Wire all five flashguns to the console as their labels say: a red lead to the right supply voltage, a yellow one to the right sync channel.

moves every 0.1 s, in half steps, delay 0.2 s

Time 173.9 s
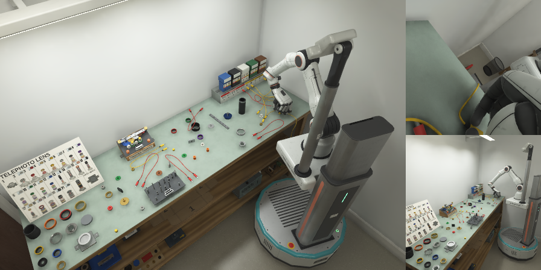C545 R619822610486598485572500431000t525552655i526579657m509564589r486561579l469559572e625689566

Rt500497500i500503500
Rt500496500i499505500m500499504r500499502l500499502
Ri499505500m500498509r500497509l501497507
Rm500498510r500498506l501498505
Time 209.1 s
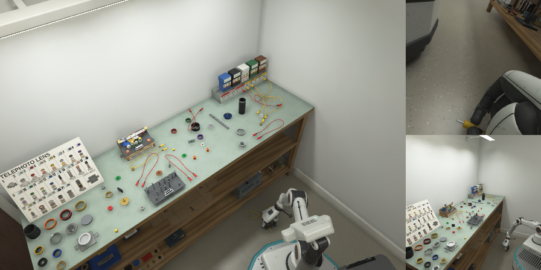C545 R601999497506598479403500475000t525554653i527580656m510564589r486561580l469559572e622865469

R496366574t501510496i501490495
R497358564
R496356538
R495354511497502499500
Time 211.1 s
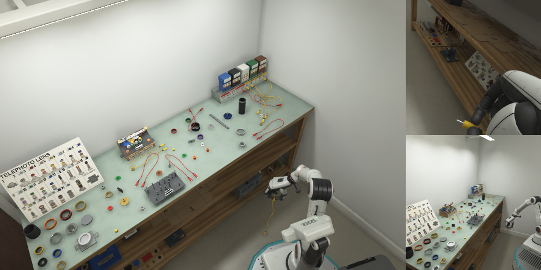C545 R596906491493598480406500533000t524555654i526580656m510564589r486561580l469559572e619775424

R499470496498508501500t501506498i501494497
R499468496500510500500t501503499i500496498
R499468496499510498500
R499464496499510498500t501504498i501495498
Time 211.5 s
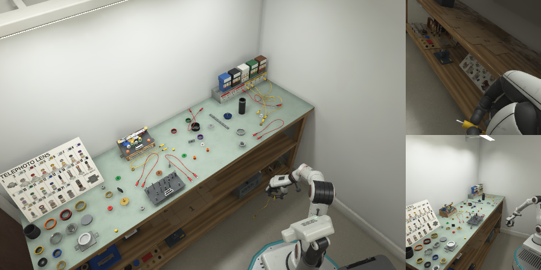C545 R596900490491598480408500539000t525554654i526580656m510564589r485561579l469559572e618772418

R498456497500512500500t501506497i501494497
R499444498500516500500t501505498i501495498
R500434500500518500500t501506497i501494497
R498422501500522500500t501507497i501493496
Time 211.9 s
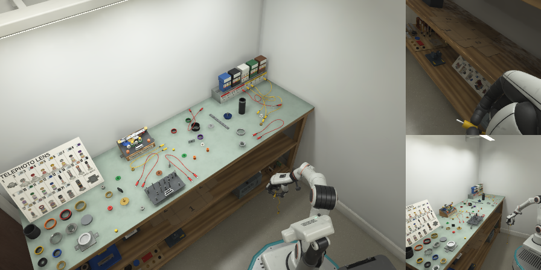C545 R595890490490598480412501548000t525554654i526580656m510564589r485561579l469559572e616768409

R498412504500526500500t501508496i501492495
R500400507500528500500t501509496i502491495
R500390512500532500500t501510495i502490494
R497378514500536500500
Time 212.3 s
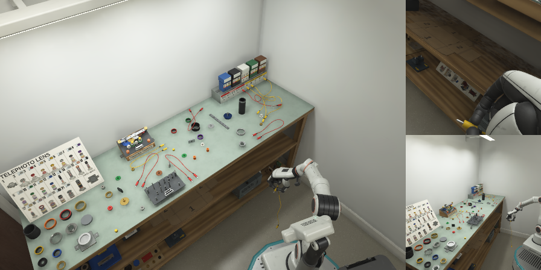C545 R595871491486598483424500564000t525554654i526580656m510564589r485561579l469559572e613765394

R497368514498538501500
R498360516500540500500
R497356517500542500500
R495356518500544500500
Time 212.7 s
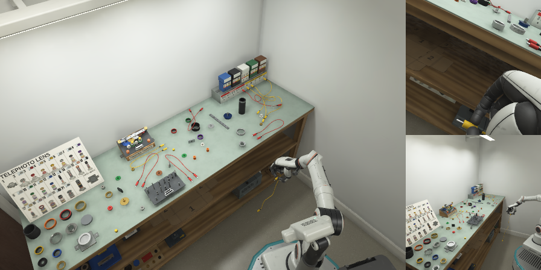C545 R594843495482598488446500584000t525554654i526580656m510564589r485561579l469559572e610764377

R496358519500544500500
R494356520500542500500
R494356520500542500500
R497366521500540500500
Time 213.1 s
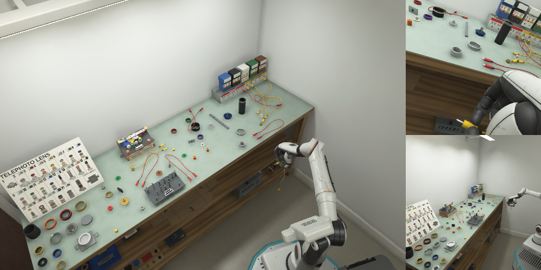C545 R593811499479598495476500597000t525554654i526580656m510564589r485561579l469559572e610765370

R496380519500536500500
R497404517500526500500
R496428512500516500500
R497460507498508501500
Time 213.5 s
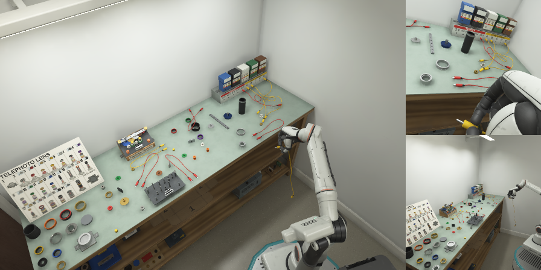C545 R593784504478598501503499600000t525554654i526580656m510564589r485561579l469559572e611764375

R499486503
R501498502500500500500
hold
hold
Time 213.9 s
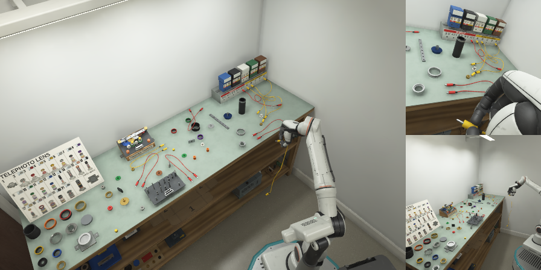C545 R592779505478598502507500600000t525554654i526580656m510564589r485561579l469559572e611764378

hold
hold
R502494499
R502488499e501488497
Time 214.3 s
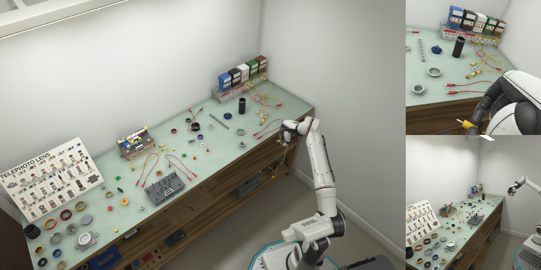C545 R592779505478598502507500600000t525554654i526580656m510564589r485561579l469559572e611764378

R502482499e501478497
R499474498e501474497
R499470498e500470500
R502462499t501509496i502490495e500462500
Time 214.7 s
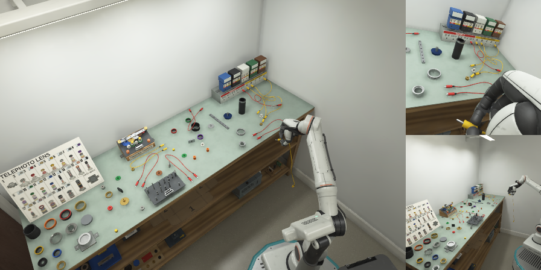C545 R592775505478597502507500600000t525554654i526580656m510564589r485561579l469559572e611760378

R502458499t501506498i501493497e500458500
R500452500t501504499i501495498e501458502
R500446500e501458504
R502450499e499458503
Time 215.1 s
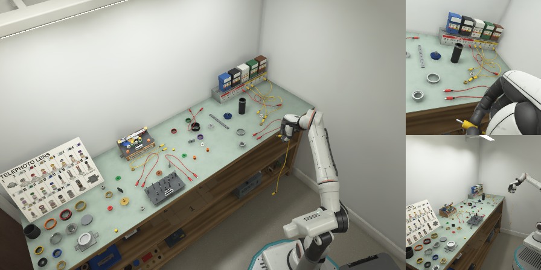C545 R592766505478598502507500600000t525554654i526580656m510564589r485561579l469559572e611752378

R502456499e500458500
R500456500e500458500
R500456500e500458500
R502458499e500458500
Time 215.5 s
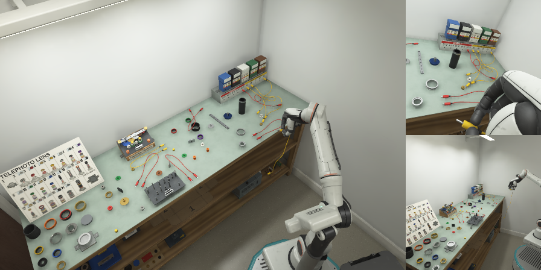C545 R592755505478598502507500600000t525554655i526580656m510564589r485561579l469559572e611742379

R502458499e500458500
R500460500e501460497
R500458500e499458498
R501456497e500458500
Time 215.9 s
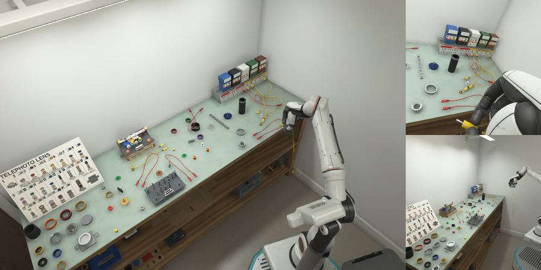C545 R592746505478598502507500600000t525554655i526580656m510564589r485561579l469559572e611733379

R501456497e499460498
R502458499e499460498
R500462500e499460498
R500458500e500458500
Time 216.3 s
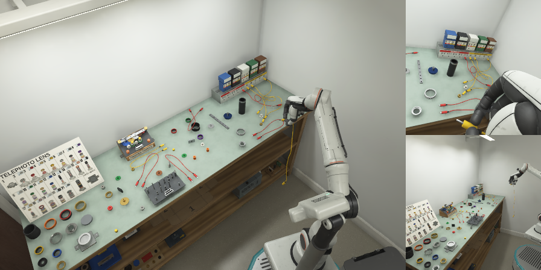C545 R592737505478598502507500600000t525554655i526580656m510564589r485561579l469559572e611724379

R502458499e500458500
R502458499e501458497
R502458499e500458500
R500456500e500458500
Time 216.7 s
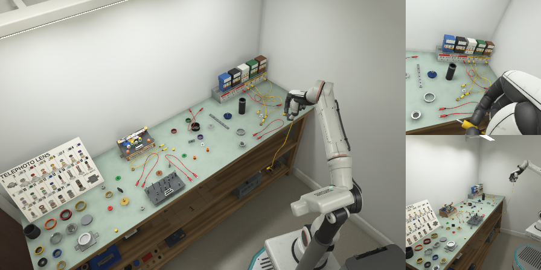C545 R592727505478598502507500600000t525554655i526580656m510564589r485561579l469559572e611715379

R502456499e500460500
R502458499e500460500
R502460499e501460497
R500458500e500458500
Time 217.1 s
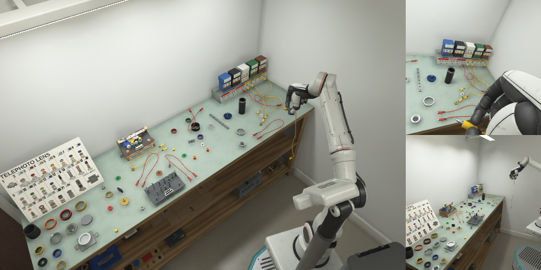C545 R592719505478598502507500600000t525554655i526580656m510564589r485561579l469559572e611705379

R499458498e501458497
R501458497e501458497
R502458499e500458500
R502456499e500458500
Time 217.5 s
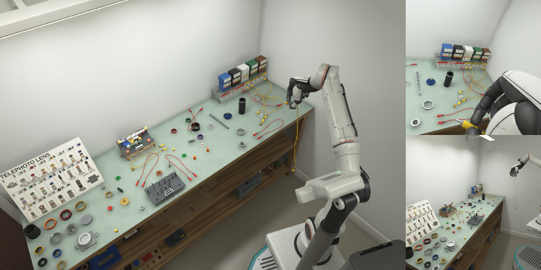C545 R592710505478598502507500600000t525554655i526580656m510564589r485561579l469559572e611696379

R500456500e500458500
R502456499e500458500
R502456499e500458500
R502458499e500458500
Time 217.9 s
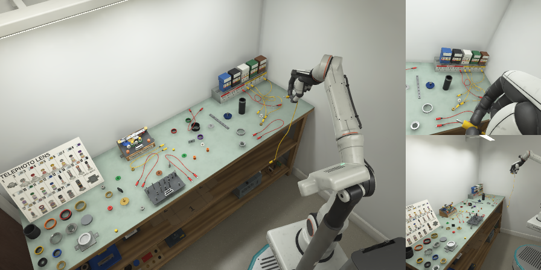C545 R592699505478598502507500600000t525554655i526580656m510564589r485561579l469559572e611687379

R500460500e499460498
R500458500e499460498
R501456497e500460500
R501458497e499460498
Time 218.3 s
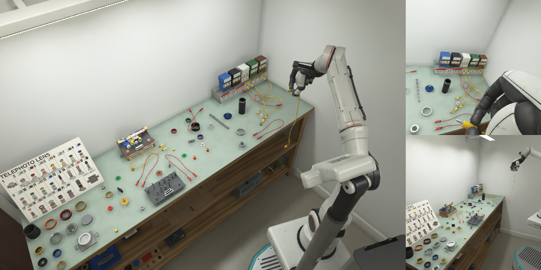C545 R592691505478598502507500600000t525554655i526580656m510564589r485561579l469559572e611678379

R502460499e501460497
R502466499e499460496
R502470499e500460493
R500476500e499470496
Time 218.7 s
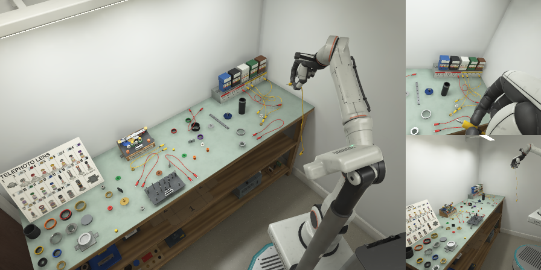C545 R592683505478598502507500600000t525554655i526580656m510564589r485561579l469559572e611669379

R500482500e501482497
R502490499
hold
hold
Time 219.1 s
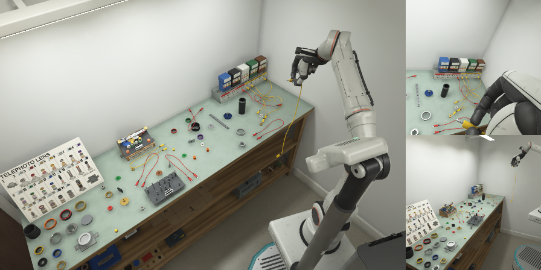C545 R592679505478598502507500600000t525554655i526580656m510564589r485561579l469559572e611664378

hold
hold
hold
hold
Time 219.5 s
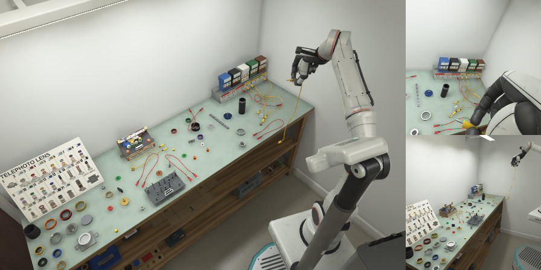C545 R592679505478598502507500600000t525554655i526580656m510564589r485561579l469559572e611664378

hold
hold
hold
hold
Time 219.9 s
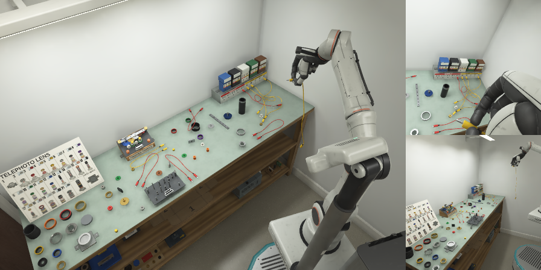C545 R592679505478598502507500600000t525554655i526580656m510564589r485561579l469559572e611664378

hold
hold
hold
hold
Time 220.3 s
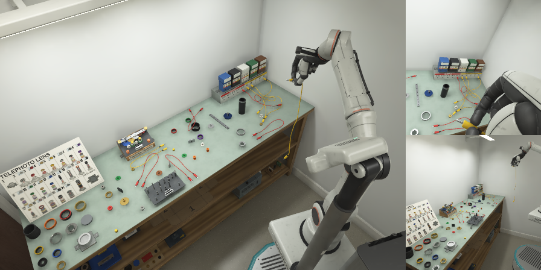C545 R592679505478598502507500600000t525554655i526580656m510564589r485561579l469559572e611664378

hold
hold
hold
hold
